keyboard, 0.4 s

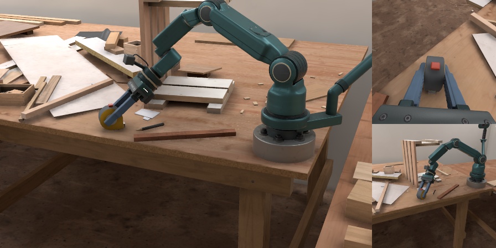R -216 518 1294, -73 64 -21, -28 0 96, 32. Camera 548, -1 38 92, 100 2 0

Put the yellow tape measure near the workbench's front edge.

> f1 z26
